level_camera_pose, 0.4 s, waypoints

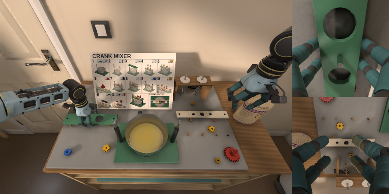R 328 378 291, -1 100 0, -100 -1 -1, 33, tips 18 -25 131, 19 25 131, -19 25 131, -19 -24 131. L -285 617 370, -1 100 0, 1 0 100, 57, tips 19 36 131, 19 -37 131, -19 -37 131, -19 36 131. Base. Head 0 50. Camera 1501, 0 77 64, 100 0 0
R582594323499600500400499499033t500500500i500500500m500500500r500500500 L429654342499600500501500600057t500500500i500500500m500500500r500500500 B500500500 E500500

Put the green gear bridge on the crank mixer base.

R582594323499600500400499499034t500499500 L429652342499600500501500600039t500480496i500534491m500532492r500467491
